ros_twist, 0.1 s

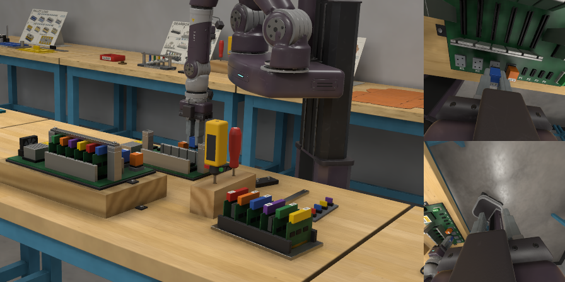R 156 -478 1128, 0 0 -100, -75 -66 0, 40. L 253 -60 929, 0 0 -100, 66 -75 0, 21. Base. Camera 624 1849 1415, -21 -95 -24, -98 21 4

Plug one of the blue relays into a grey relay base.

right_twist: {linear: {x: 0.001, y: 0.004, z: 0.001}, angular: {x: 0.00, y: 0.00, z: 0.00}}
right_gripper: {position: 0.040}
left_twist: {linear: {x: 0.000, y: -0.001, z: -0.009}, angular: {x: 0.00, y: 0.00, z: 0.00}}
left_gripper: {position: 0.000}
cmd_vel: {linear: {x: 0.000, y: 0.000}, angular: {z: 0.00}}
